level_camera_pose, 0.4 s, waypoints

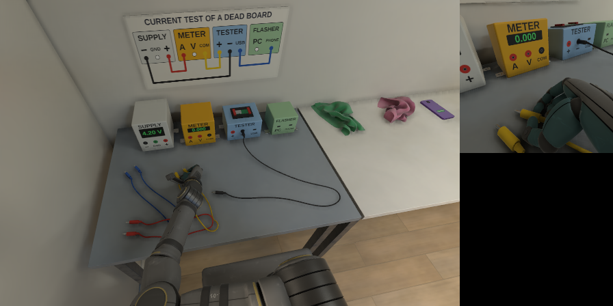R -167 704 513, -59 64 49, 64 0 77, 2, tips 15 28 90, 15 48 91, 5 37 55. Base. Camera 706, 0 75 66, 100 0 0
R458676378441564549564500577002t500500500i500500500m500500500 B500500500

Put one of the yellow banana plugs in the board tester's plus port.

R458674378441564549564500577000t501511495i502490494m500501498
